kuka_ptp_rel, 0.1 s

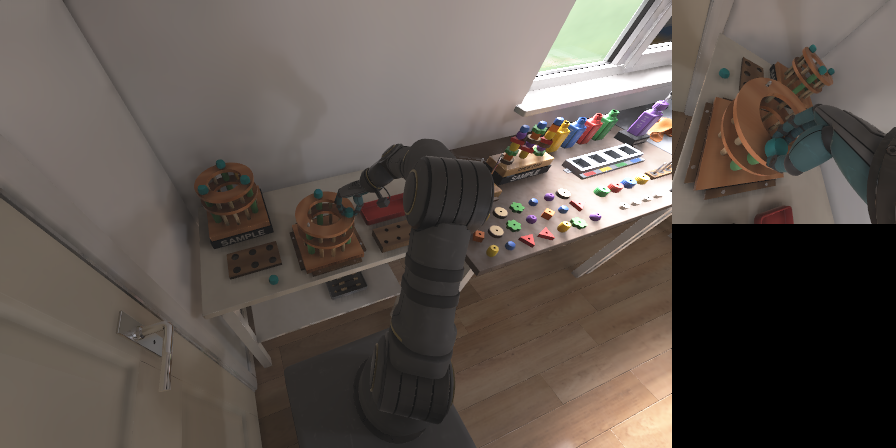R joints 31 29 9 97 41 53 -102, 502 -84 167, 0 0 -100, 61 80 0, 20, tips 11 21 105, 21 53 106, 5 53 105. Torso joints 575. Base. Camera 12 132 743, 61 -22 -76, -34 -94 0

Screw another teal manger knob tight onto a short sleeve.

PTP_REL {A1 -2.56, A2 -2.80, A3 -1.05, A4 4.10, A5 1.29, A6 -7.86, A7 8.42}
GRIP(5.0)
